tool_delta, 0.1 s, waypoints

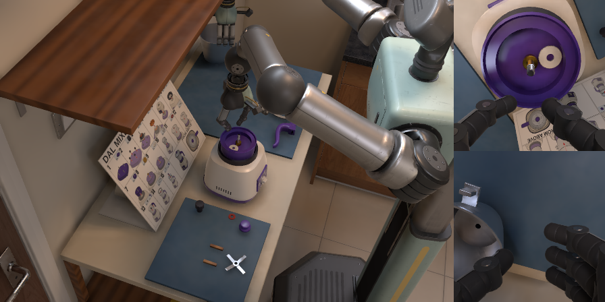R 43 1119 1593, 0 100 0, 7 0 -100, 28, tips 0 -24 145, 23 22 146, 0 22 147, -23 22 147. L 70 1046 1065, 0 100 1, -80 0 -60, 22, tips 0 20 144, 23 -102 129, 0 -19 147, -23 -103 129. Base. Camera 1291, 3 74 67, 100 -5 0

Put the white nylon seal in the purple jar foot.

R499501499t500501500i500499500m500500500r500501500 L503500500500500505499t500501500i500500500m500500499r500501501 B500500500
